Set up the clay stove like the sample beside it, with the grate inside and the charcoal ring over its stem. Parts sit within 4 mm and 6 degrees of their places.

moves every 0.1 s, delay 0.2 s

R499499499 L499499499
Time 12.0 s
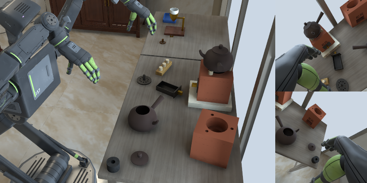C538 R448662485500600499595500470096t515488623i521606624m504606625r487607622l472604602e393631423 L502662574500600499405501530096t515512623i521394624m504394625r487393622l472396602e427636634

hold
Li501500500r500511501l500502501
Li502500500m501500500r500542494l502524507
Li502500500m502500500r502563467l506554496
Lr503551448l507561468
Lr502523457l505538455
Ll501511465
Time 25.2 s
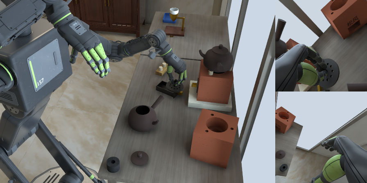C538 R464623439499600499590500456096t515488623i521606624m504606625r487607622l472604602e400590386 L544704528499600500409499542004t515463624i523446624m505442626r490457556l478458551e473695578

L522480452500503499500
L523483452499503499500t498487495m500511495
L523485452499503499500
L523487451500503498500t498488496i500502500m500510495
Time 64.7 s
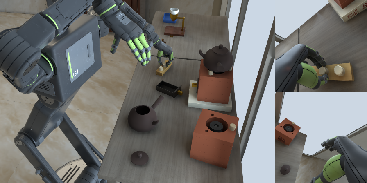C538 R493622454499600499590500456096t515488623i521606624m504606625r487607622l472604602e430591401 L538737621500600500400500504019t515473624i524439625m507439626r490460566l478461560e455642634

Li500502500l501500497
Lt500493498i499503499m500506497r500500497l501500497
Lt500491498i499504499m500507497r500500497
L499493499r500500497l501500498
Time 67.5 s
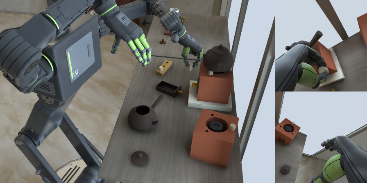C538 R494623454499600499590500456096t515488623i521606624m504606625r487607622l472604602e430591401 L560683528500600500400500504014t515468624i523440624m507439625r490457556l478458551e520645601

L515511449
L515512450
L516513451
L516512452e511505454
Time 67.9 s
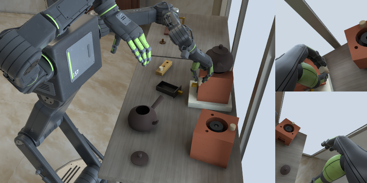C538 R494623454499600499590500456096t515488623i521606624m504606625r487607622l472604602e430591401 L567688505499600500400499504014t515468624i523440624m507439625r490457556l478458551e531648579

L515512455e508502454
L511513465
L506516479
L503513491
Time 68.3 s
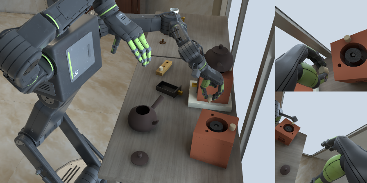C538 R494623453499600499590500456096t515488623i521606624m504606625r487607622l472604602e430591401 L574694485499600501400499504014t515468624i523440624m507439625r490457556l478458551e535650560

L501506498
hold
hold
L499499501
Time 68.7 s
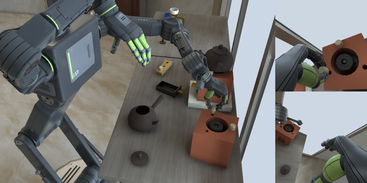C538 R493623454499600499590500456096t515488623i521606624m504606625r487607622l472604602e430591401 L575699481500600500400500504014t515468624i523440624m507439625r490457556l478458551e535652558

hold
hold
L499498501
L499498502
hold
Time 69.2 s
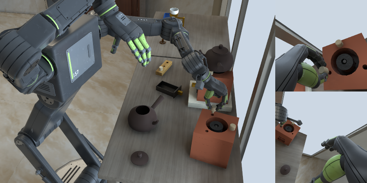C538 R494623454499600499590500456096t515488623i521606624m504606625r487607622l472604602e430591401 L575699481500600500400500504014t515468624i523440624m507439625r490457556l478458551e535652558

hold
hold
L499506499
L499512498
L498515499
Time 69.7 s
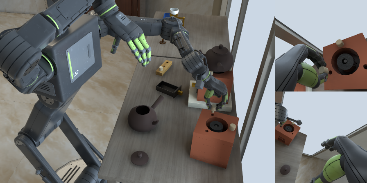C538 R493623454499600499590500456096t515488623i521606624m504606625r487607622l472604602e430591401 L576699482500600500400500504014t515468624i523440624m507439625r490457556l478458551e535653558

L499514500
L499508500
hold
hold
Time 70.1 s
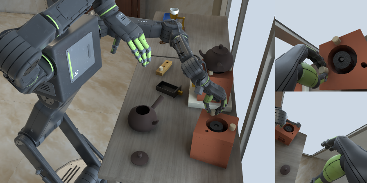C538 R494623454499600499590500456096t515488623i521606624m504606625r487607622l472604602e430591401 L575706481500600500400500504014t515468624i523440624m507439625r490457556l478458551e534656557

Lt500493498i500503499m500505498
Lt500501500i500501500m500501500
Lt500502500i500498500m500498500
Lt500503500i500495500m500496500
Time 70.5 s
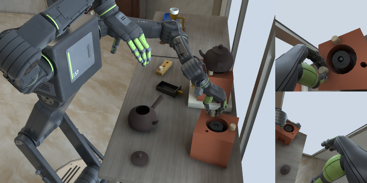C538 R493623454499600499590500456096t515488623i521606624m504606625r487607622l472604602e430591401 L575706481500600500400500504015t515469624i524440624m507439625r490457556l478458551e534656557

Lt500505500i500492500m500492500r500501502l500501501
Lt500505500i500493501r501503503l500500503
L499499501t500503500r500502506l500501503
Lm500499500r500501504l501502506
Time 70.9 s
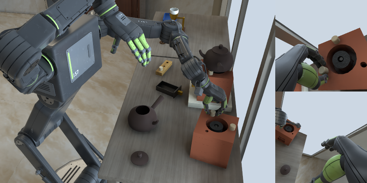C538 R494623454499600499590500456096t515488623i521606624m504606625r487607622l472604602e430591401 L575706481500600500400500504026t515474624i524434625m507432625r490458557l478459552e534656557

L499493501i500499500
L499481500r500500502l500500503
L497476504r500500502l500500502
L494480510r500500502
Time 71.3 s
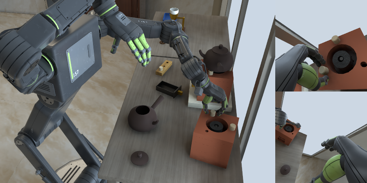C538 R494623454499600499590500456096t515488623i521606624m504606625r487607622l472604602e430591401 L575704481500600500400500504030t514476624i523431625m507430626r490460562l478461558e535654558

L489489521r500500502
L483496533r500500502l501500501e496497533
L479501541r500500502e493498542
L477503546e490498544
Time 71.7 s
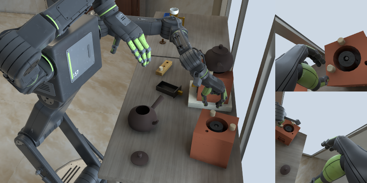C538 R493623453499600500590500456096t515488623i521606624m504606625r487607622l472604602e430590401 L572697487500600500400500504031t514476624i524431625m507430626r490460564l478461559e534652567

L477505549
L478503549
L480504549
L482505549
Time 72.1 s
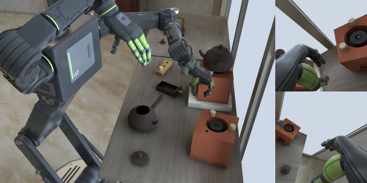C538 R493623454499600499590500456096t515488623i521606624m504606625r487607622l472604602e430591401 L563699508501600500400501504031t514476624i524431625m507430626r490460566l479461560e528652588

L484506550
L487506550
L491507551
L495509551
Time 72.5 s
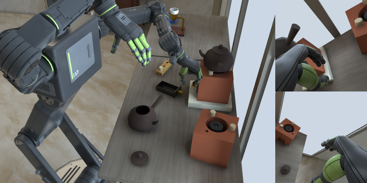C538 R494623454499600499590500456096t515488623i521606624m504606625r487607622l472604602e430591401 L555701529501600500400501504031t514476624i524431625m507430626r490460566l479461560e514650609

L496510550500500501500
L494511550
L491512550
L488512549
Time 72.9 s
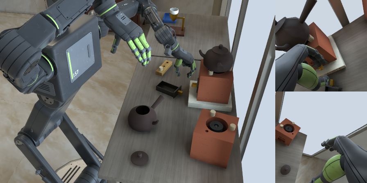C538 R494623454499600499590500456096t515488623i521606624m504606625r487607622l472604602e430591401 L553706552500600500400500504031t514476624i524431625m507430626r490460566l479461560e494645624

L485512548
L484512548e457484512
L482513547e457485510
L481513547
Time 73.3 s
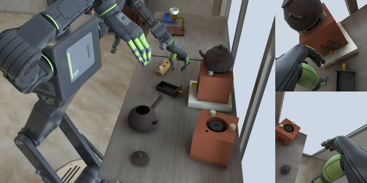C538 R494623454499600499590500456096t515488623i521606624m504606625r487607622l472604602e430591401 L548712574500600500400500505031t514476624i524431625m507430626r490460566l479461560e475637631

L480514547
L479513546
L479513543
L480513540
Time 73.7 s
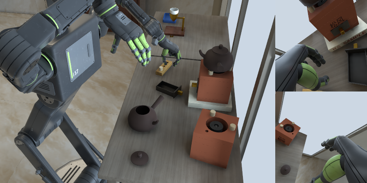C538 R493623454499600499590500456096t515488623i521606624m504606625r487607622l472604602e430591401 L540718595500600501400500505031t514476624i524431625m507430626r490460566l479461560e459630632

L484515531
L490517519
L496514508
hold
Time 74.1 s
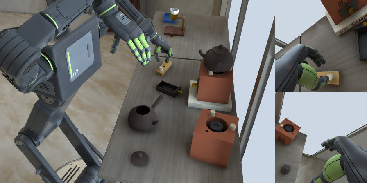C538 R493622454499600499590500456096t515488623i521606624m504606625r487607622l472604602e430591401 L532725610500600501400500505031t514476624i523431625m507430626r490460566l479461560e454628632

hold
L500499498
hold
L500499499499500500500
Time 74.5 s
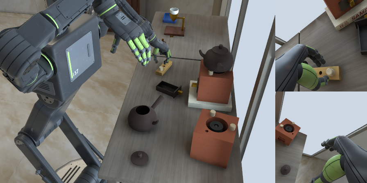C538 R493622454499600499590500456096t515488623i521606624m504606625r487607622l472604602e430591401 L531728612500600501400500505031t514476624i523431625m507430626r490460566l479461560e454629632

hold
hold
hold
hold
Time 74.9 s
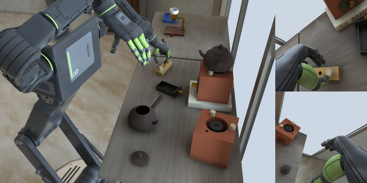C538 R493622454499600499590500456096t515488623i521606624m504606625r487607622l472604602e430591401 L532728612500600500400500505031t514476624i523431625m507430626r490460566l479461560e454629632

hold
L499498498
hold
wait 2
L500509499501499500500
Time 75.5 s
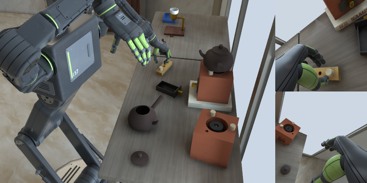C538 R493622454499600499590500456096t515488623i521606624m504606625r487607622l472604602e430591401 L531728611500600500400500505031t514476624i523431625m507430626r490460566l479461560e454629632

L501518499
L501520499
L500517500
L500509499
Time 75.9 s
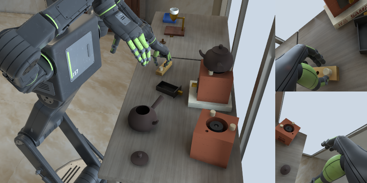C538 R493622454499600499590500456096t515488623i521606624m504606625r487607622l472604602e430591401 L532734611500600500400500504031t514476624i523431625m507430626r490460566l479461560e455635633

L499502499
hold
hold
Lt501495500i500506500m500506500
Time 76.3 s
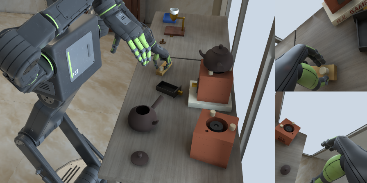C538 R493622454499600499590500456096t515488623i521606624m504606625r487607622l472604602e430591401 L532737611500600501400500504031t514476624i524431625m507430626r490460566l479461560e455638633

Lt501490500i500510500
Li500505500m500506500
Lt500497500i500505500m500506500
Li500502499m499502499
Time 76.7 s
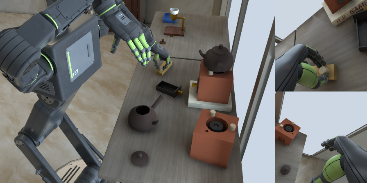C538 R493622454499600499590500456096t515488623i521606624m504606625r487607622l472604602e430591401 L532737611500600500400500504017t515469624i524438626m507436626r490460566l479461560e455638633

Lt500494498i499505499m499503498r500500498l500500498
Lt501488496i499505498m499504497r500500497
Lm500504498l501500497
L500497499t501489497i499506498m500506498r500500497
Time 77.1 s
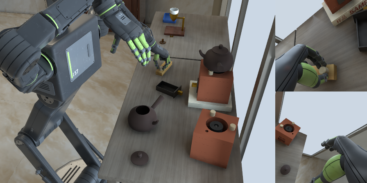C538 R493623454499600499590500456096t515488623i521606624m504606625r487607622l472604602e430591401 L532737611500600501400500504015t515468624i523440625m506437625r490460564l479461558e455638633

L500487499r500500497l501499498
L500476498t501489497l500500498
L502476490i499506498m500506498r500500497l500500498
L505481479500502500500t501488496l500500498e502497499
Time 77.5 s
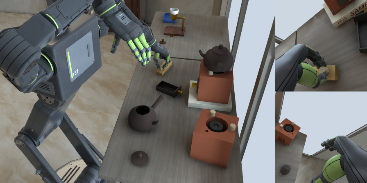C538 R493622454499600499590500456096t515488623i521606624m504606625r487607622l472604602e430591401 L532732611500600501400500504014t515468624i523440625m506438625r490460561l479460556e455633633

L510486465500503500500t501487496r500499497l500499498e508506501
L513488455500504500500i499507498l500499498
L515489449500505500500m500507497r500499498l500499498
L515489448500505500500t501487496r500499498l500499498
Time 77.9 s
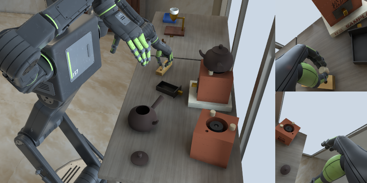C538 R493623454499600499590500456096t515488623i521606624m504606625r487607622l472604602e430591401 L536725598500600501400500508014t515468624i524440625m506437625r490459558l478459553e459634633

L515488447500505499500t501486496
L514487447500504499500
L513486448500504500500r499498500
L512486448500504500500t501485495m499508497
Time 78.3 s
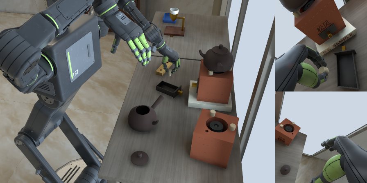C538 R494623454499600499590500456096t515488623i521606624m504606625r487607622l472604602e430591401 L543721575500600500401500514014t515468624i524440625m507438625r490458556l478458551e474640632

L512485448500503500500i499508498
L512483448500503500500
L510481449
L509479450500502499500
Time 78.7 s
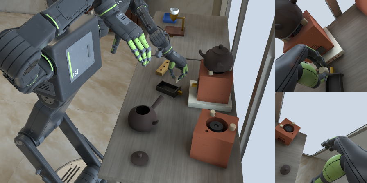C538 R494623454499600499590500456096t515488623i521606624m504606625r487607622l472604602e430591401 L549714552500600500402500519014t515468624i524441625m506438625r490457556l478458551e494645624

L508477450e543501467
L507476450
L506476450
L505479450
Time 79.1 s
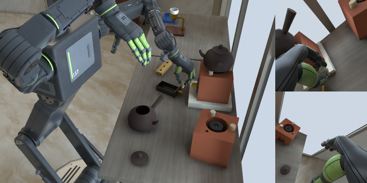C538 R494622454499600499590500456096t515488623i521606624m504606625r487607622l472604602e430590401 L553705530500600500402500521013t515468624i524441625m506438625r490457556l478458551e513646610

L506482449500501500500
L507484448e529494451
L508487447500502499500e525493447
L508490446500502499500
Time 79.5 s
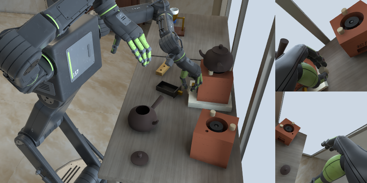C538 R494623454499600499590500456096t515488623i521606624m504606625r487607622l472604602e430591401 L556698508500600500402500522013t515468624i524441625m506438625r490457556l478458551e527645590

L508493446500502499500
L508494446500503500500
L508496446499503500500
L509497447499503499500e505498449
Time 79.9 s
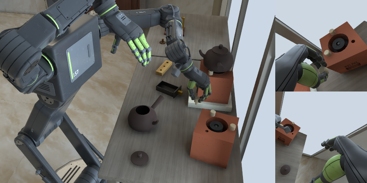C538 R494623454499600499590500456096t515488623i521606624m504606625r487607622l472604602e430590401 L561695484500600501403499526013t515468624i524441625m506438625r490457556l478458551e534644567

L508499451
L507500457499502499500
L505507471499502499500
L503512485
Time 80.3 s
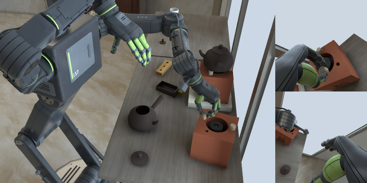C538 R493623453499600499590500456096t515488623i521606624m504606625r487607622l472604602e430590401 L564695462500600501404499529013t515468624i524441625m506438625r490457556l478458551e535644546

L501510496
L500503501500501500500
L500499502
hold
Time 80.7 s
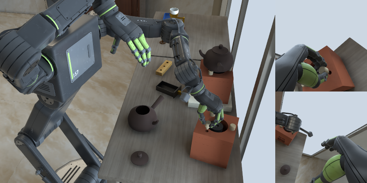C538 R493623453499600499590500456096t515488623i521606624m504606625r487607622l472604602e430590401 L565699458500600501405500530013t515468624i524441625m506438625r490457556l478458551e534647542

Li498508497m500508497
hold
hold
L499499502
hold
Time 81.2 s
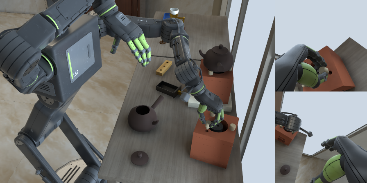C538 R493623453499600499590500456096t515488623i521606624m504606625r487607622l472604602e430591401 L566698458500600500405500531013t515468624i524441625m506438625r490457556l478458551e534646542

hold
hold
L499506499
L500512498
L500515499
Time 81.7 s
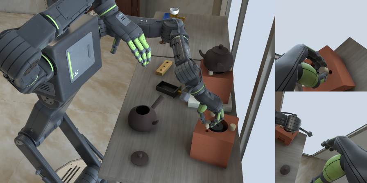C538 R493623453499600499590500456096t515488623i521606624m504606625r487607622l472604602e430591401 L566699458500600500405500530013t515468624i524441625m506438625r490457556l478458551e534647542

L500515501
L499509501
hold
hold
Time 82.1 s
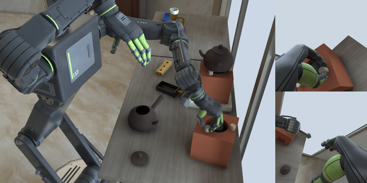C538 R493623453499600499590500456096t515488623i521606624m504606625r487607622l472604602e430591401 L566705458500600500405500530013t515468624i524442625m506438625r490457556l478458551e534650542

hold
Lt501492498i499504499m500503499
Lt500499500i500500501m500501500
Lt500502500i500498500m500498500
L499501501t500504500i500496500m500496500
Lt500510500i501487499m500489500r500501502l500501501
Lt500523500i500475500m500478500r500502506l500500503
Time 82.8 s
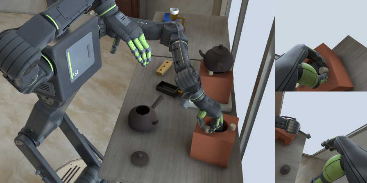C538 R493623453499600499590500456096t515488623i521606624m504606625r487607622l472604602e430591401 L566705458500600500405500530017t515470624i524440625m506436625r490457556l478458551e534651542

Lt500528500i500471500m500474500r500501504l500501503
Lt500520500i499478500m500480500r501503504l501502506
Lr500502504
Lr500501504
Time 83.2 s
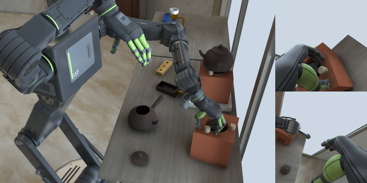C538 R493623453499600499590500456096t515488623i521606624m504606625r487607622l472604602e430591401 L566706458500600501405500530068t515495625i524412626m506412626r490458561l478459554e534651542

Lr500499503l500500502
hold
L499494501r500500501e500495500
L499486501e501489498
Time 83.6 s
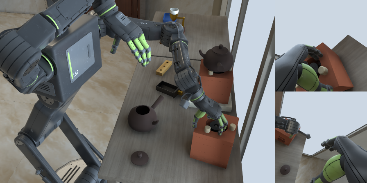C538 R493623453499600499590500456096t515488623i521606624m504606625r487607622l472604602e430591401 L566706458500600500405500530080t515500624i524406625m506406625r490460565l478461559e534651542

L499478501
L498474501
L500472500
L500479501
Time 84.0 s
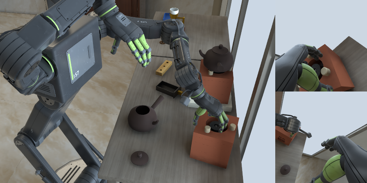C538 R493623453499600500590500456096t515488623i521606624m504606625r487607622l472604602e429591401 L566699458500600500405500530080t515500624i524406625m506406625r490460566l478461559e534646542

L499487501
L499493501
hold
hold
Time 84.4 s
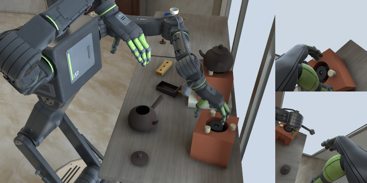C538 R493623453499600499590500456096t515488623i521606624m504606625r487607622l472604602e429591401 L566692458500600500405500531080t515500624i524406625m506406625r490460566l478461559e534643542

hold
B500497498
B498488490
L499499499 B495476480
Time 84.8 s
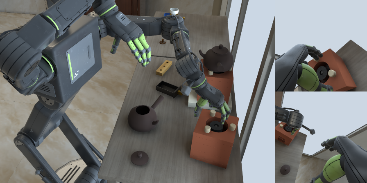C538 R493623453499600499590500456096t515488623i521606624m504606625r487607622l472604602e429591401 L566692457500600500405500531080t515500624i524406625m506406625r490460566l478461559e534643542

B493464470
B491454463
B489448458
B488446456
